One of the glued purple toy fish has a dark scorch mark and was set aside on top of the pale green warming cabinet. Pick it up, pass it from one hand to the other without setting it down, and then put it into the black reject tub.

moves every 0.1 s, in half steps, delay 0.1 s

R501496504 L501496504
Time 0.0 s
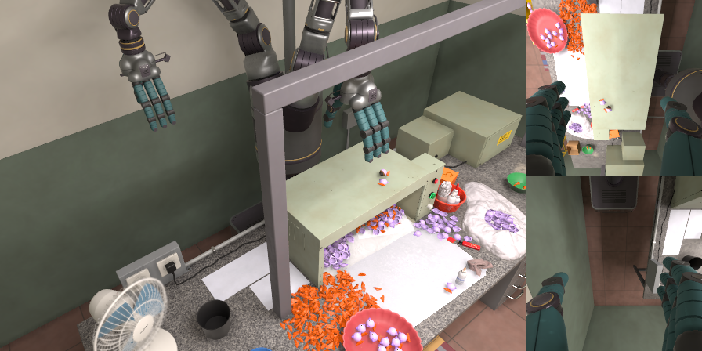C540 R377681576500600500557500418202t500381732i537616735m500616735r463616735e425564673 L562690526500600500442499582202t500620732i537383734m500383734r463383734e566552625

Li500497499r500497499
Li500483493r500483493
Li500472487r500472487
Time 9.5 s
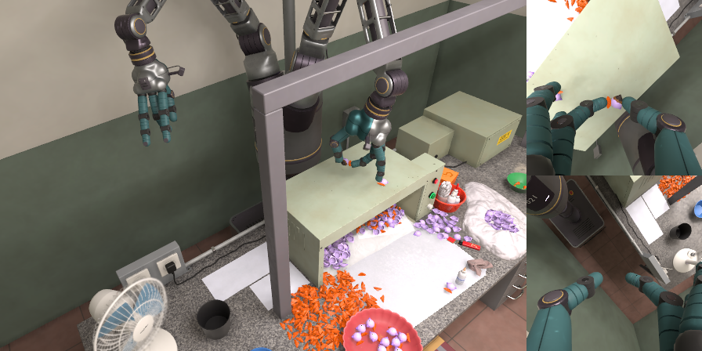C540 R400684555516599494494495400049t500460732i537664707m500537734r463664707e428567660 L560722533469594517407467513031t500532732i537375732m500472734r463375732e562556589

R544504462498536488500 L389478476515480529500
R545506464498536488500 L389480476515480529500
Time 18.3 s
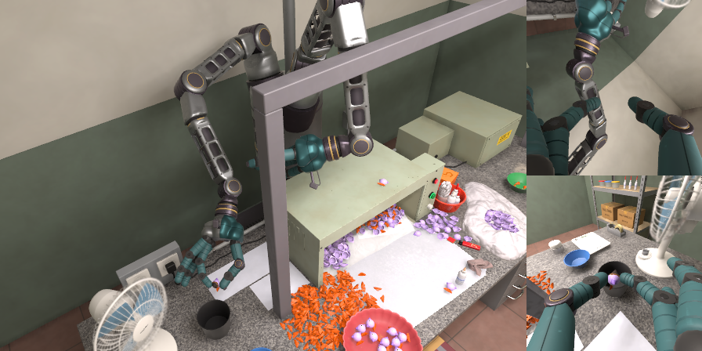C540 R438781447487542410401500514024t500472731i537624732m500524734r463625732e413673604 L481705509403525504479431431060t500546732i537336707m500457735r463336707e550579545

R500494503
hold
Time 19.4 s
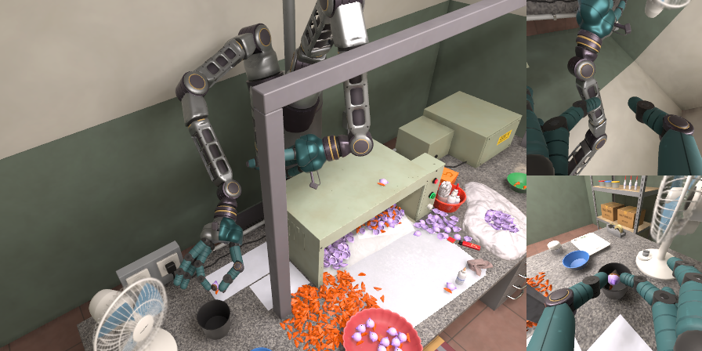C540 R438782443487542410401500514024t500472731i537624732m500524734r463625732e415674603 L481705509403525504479431431060t500546732i537336707m500457735r463336707e550579545

R492524455
R492532455
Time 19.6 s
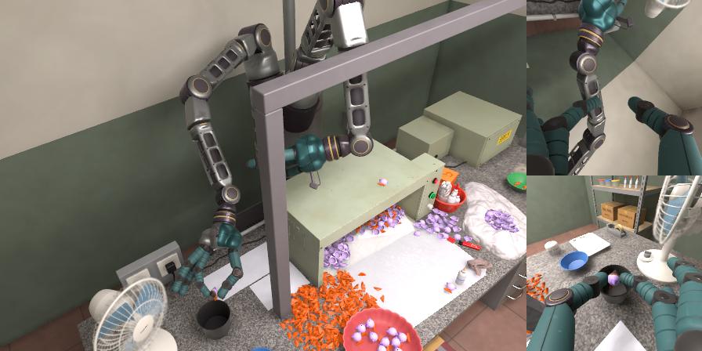C540 R437784438487543410401500514024t500472731i537624732m500524734r463625732e418678601 L481705509403525504479431431060t500546732i537336707m500457735r463336707e550579545

R493536462
R496538475
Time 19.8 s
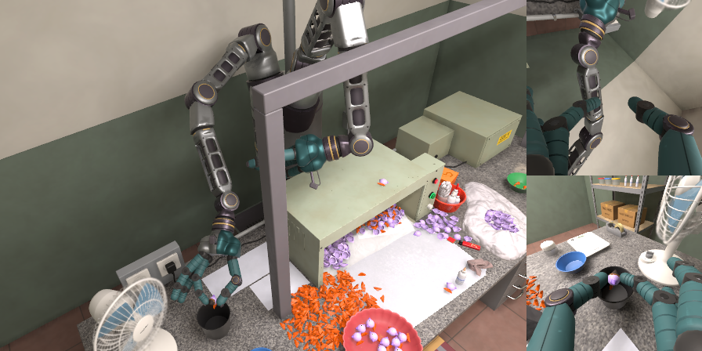C540 R436788433488543410401500514024t500472731i537624732m500524734r463625732e423683599 L481705509403525504479431431060t500546732i537336707m500457735r463336707e550579545

R497530490
R499522498
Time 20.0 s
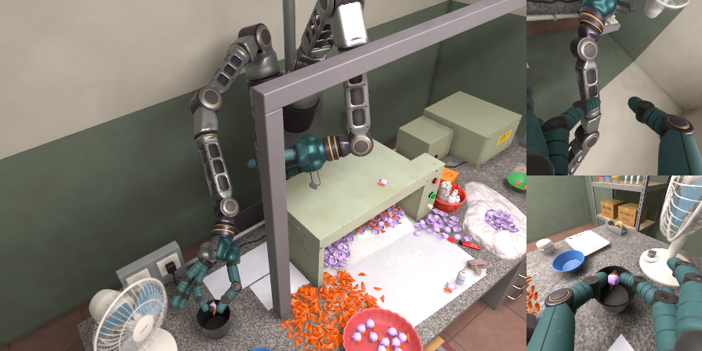C540 R435793430488543411401500514024t500472731i537624732m500524734r463625732e427689598 L481705509403525504479431431060t500546732i537336707m500457735r463336707e550579545

R500512500
R501508502
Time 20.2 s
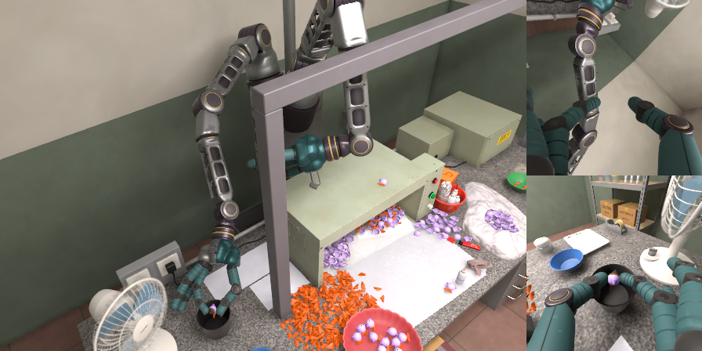C540 R435795430487543410401500514024t500472731i537624732m500524734r463625732e429693598 L481705509403525504479431431060t500546732i537336707m500457735r463336707e550579545

hold
hold
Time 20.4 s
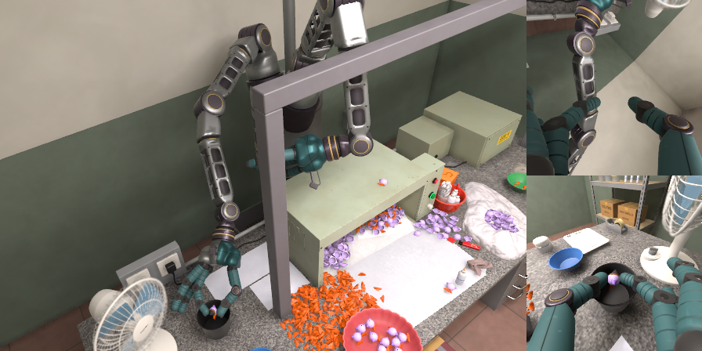C540 R435796430487542410401500514024t500472731i537624732m500524734r463625732e430694598 L481705509403525504479431431060t500546732i537336707m500457735r463336707e550579545

hold
Rt500506498m500489496
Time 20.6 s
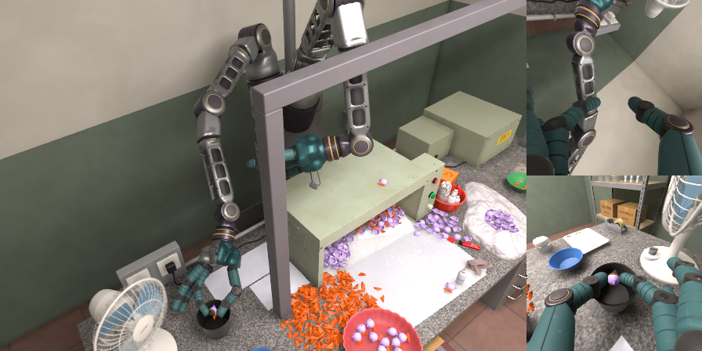C540 R435796430487542410401500514024t500472731i537624732m500524734r463625732e430695598 L481705509403525504479431431060t500546732i537336707m500457735r463336707e550579545

Rt500501500m500499500
Rt500499500m500501500
Rt500498500m500501500
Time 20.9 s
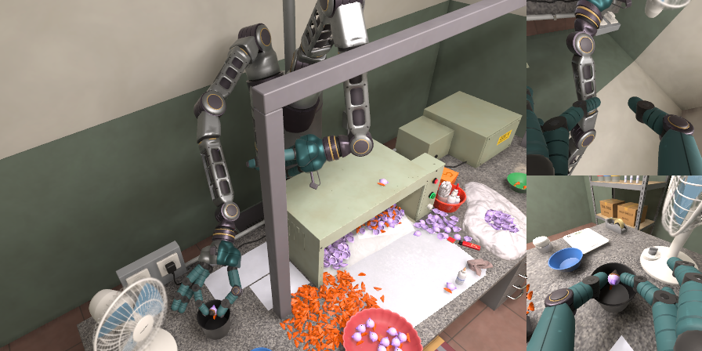C540 R435796430487542410401500514026t500472732i537624732m500526735r463625732e430695598 L481705509403525504479431431060t500546732i537336707m500457735r463336707e550579545

Rt500498500m500501500
Rt500497500m500502500
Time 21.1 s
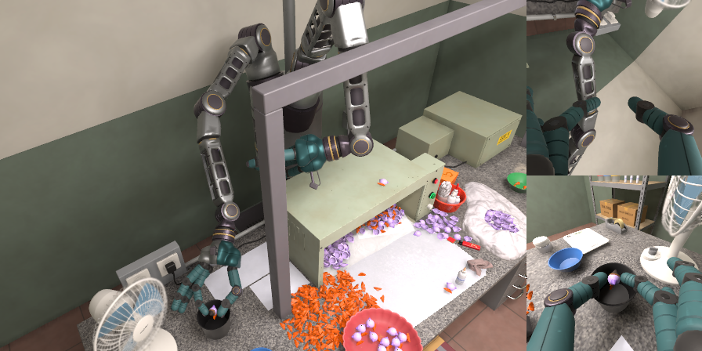C540 R435796430487542410401500514028t500470732i537624732m500527735r463625732e430695598 L481705509403525504479431431060t500546732i537336707m500457735r463336707e550579545

Rt500497500i500503499m500503500r500503499
Rt500498500i500511495r500511495
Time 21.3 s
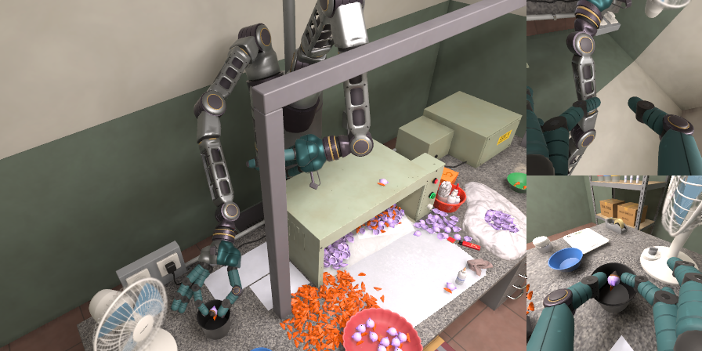C540 R435796430487542410401500514031t500469732i537624732m500528735r463625732e430695598 L481705509403525504479431431060t500546732i537336707m500457735r463336707e550579545

Ri500521489m500502500r500522488
Ri500522487r500522487
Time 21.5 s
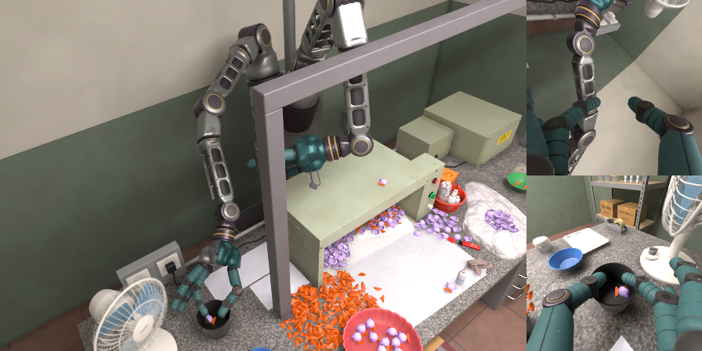C540 R435796430487542410401500514034t500467732i537631729m500529735r463632729e430695598 L481705509403525504479431431060t500546732i537336707m500457735r463336707e550579545

R501488504i500521486m500501500r500521486
R502474506t500499500i500517488r500517487
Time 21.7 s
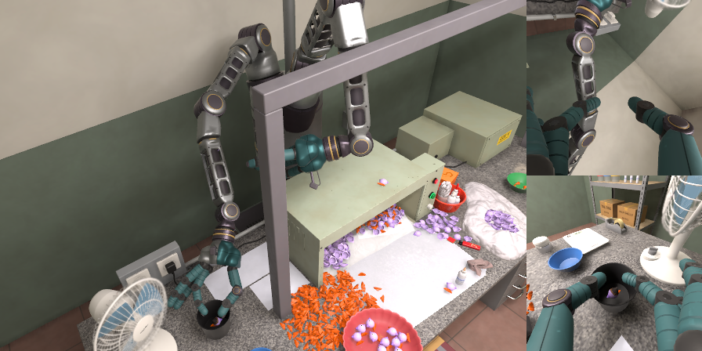C540 R435796430487542410401500514034t500467732i537646720m500530735r463648719e430695598 L481705509403525504479431431060t500546732i537336707m500457735r463336707e550579545

R502454512t500495500i500512491m500505500r500512490
R503438520t500490500i500508493m500510500r500507494
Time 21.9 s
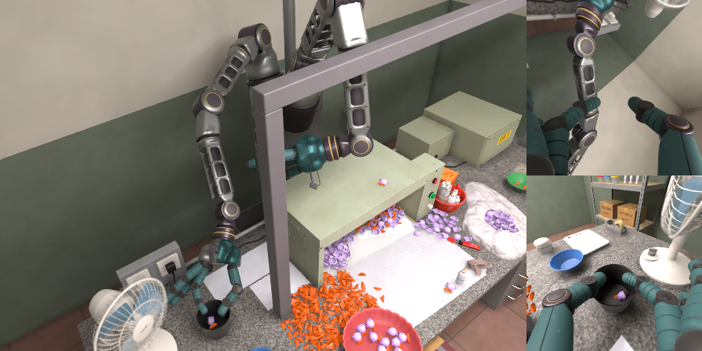C540 R435793430487542410401500515035t500467732i537657712m500530735r463659711e429693598 L481705509403525504479431431060t500546732i537336707m500457735r463336707e550579545

R506424536t500488500i500505496m500512500r500504497
R508416555501500502500m500508500
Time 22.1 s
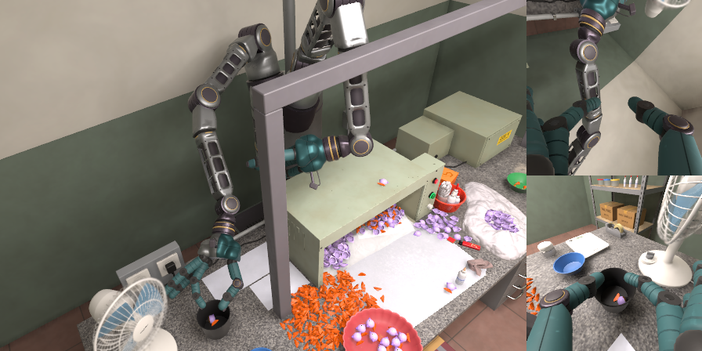C540 R436787432487542410401500515048t500461732i537662708m500537735r463663708e426687599 L481705509403525504479431431060t500546732i537336707m500457735r463336707e550579545

R510416567
R511430568
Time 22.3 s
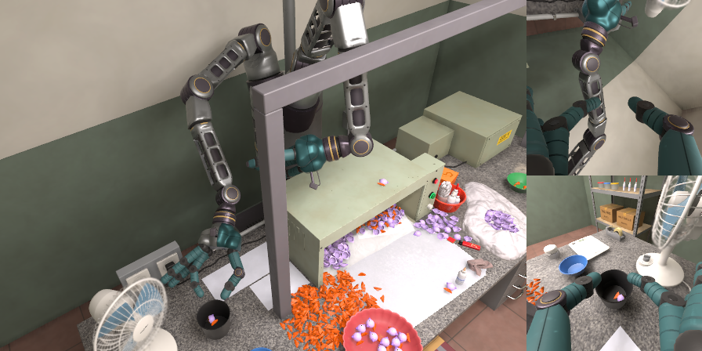C540 R437779439486542410401499515058t500455732i537664707m500542735r463664707e420677600 L481705509403525505479431431060t500546732i537336707m500457735r463336707e550579545

R510444561
R509460552
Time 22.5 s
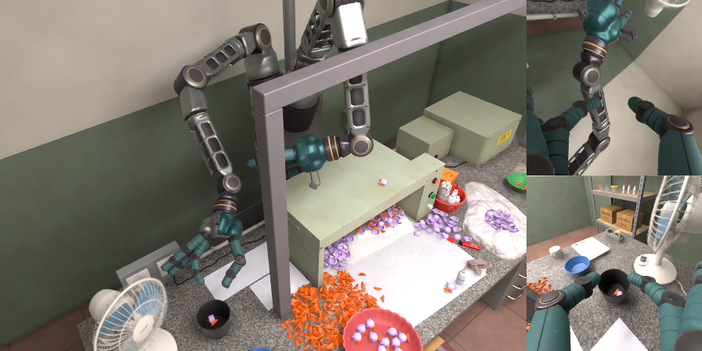C540 R438772446486542410401499515060t500454732i537664707m500542735r463664707e414668603 L481705509403524505479431431060t500546732i537336707m500457735r463336707e550579545

R507468541
R505478529
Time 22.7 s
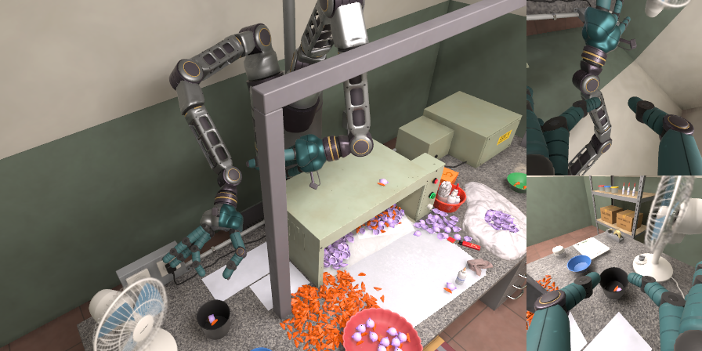C540 R438769450486542410401499515060t500454732i537664707m500543735r463664707e411662605 L481705509403525505479431431060t500546732i537336707m500457735r463336707e550579545

R504484517
R503492510
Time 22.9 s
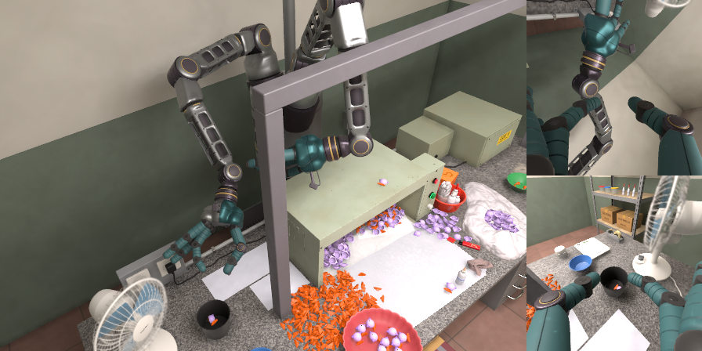C540 R439767453486542410401499515060t500454732i537664707m500543735r463664707e409659606 L481705509403525505479431431060t500546732i537336707m500457735r463336707e550579545

hold
hold
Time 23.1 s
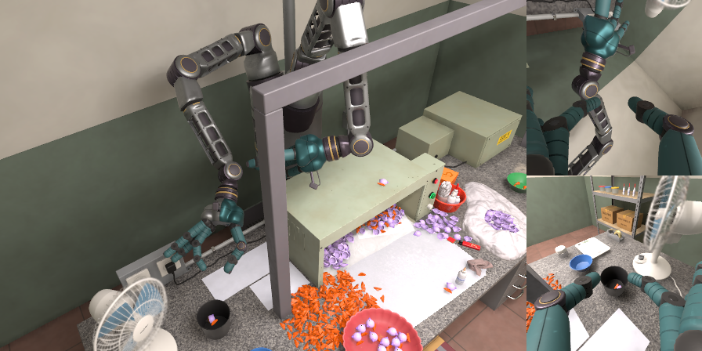C540 R439767453486542410401499515060t500454732i537664707m500543735r463664707e409659607 L481705509403525504479431431060t500546732i537336707m500457735r463336707e550579545

hold
hold
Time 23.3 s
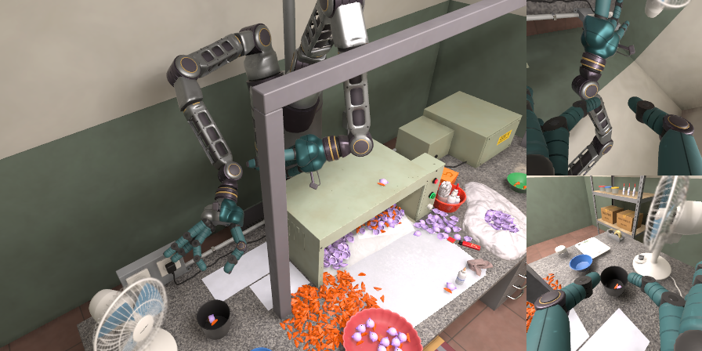C540 R439767453486542410401499515060t500454732i537664707m500543735r463664707e409659607 L481705509403525504479431431060t500546732i537336707m500457735r463336707e550579545

R500494503
hold
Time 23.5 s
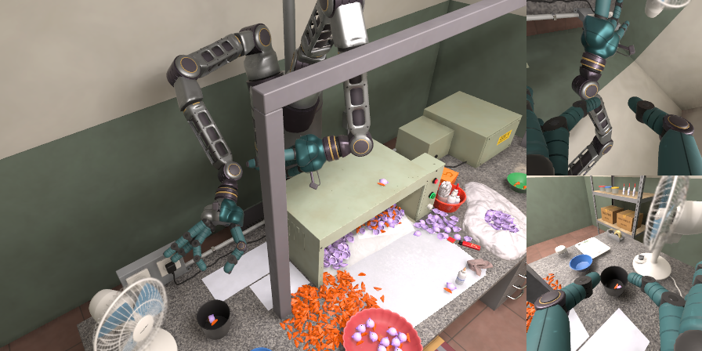C540 R439767453486542410401499515060t500454732i537664707m500543735r463664707e409659607 L481705509403525504479431431060t500546732i537336707m500457735r463336707e550579545

hold
R500496503
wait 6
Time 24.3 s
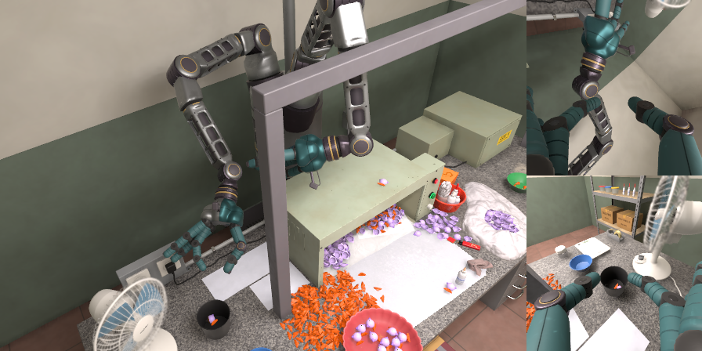C540 R439767453486542410401499515060t500454732i537664707m500543735r463664707e409659607 L481705509403525504479431431060t500546732i537336707m500457735r463336707e550579545

hold
hold
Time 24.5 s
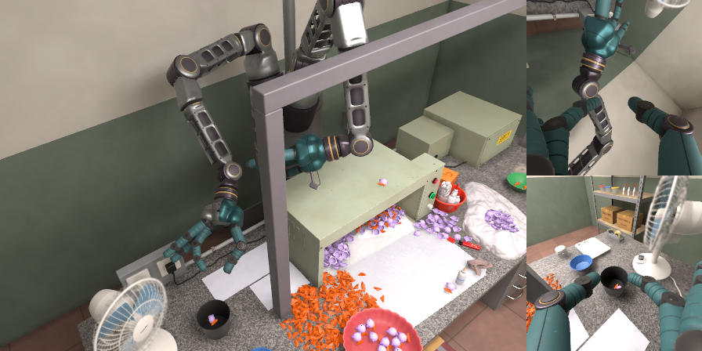C540 R439767453486542410401499515060t500454732i537664707m500543735r463664707e409659607 L481705509403525504479431431060t500546732i537336707m500457735r463336707e550579545

done
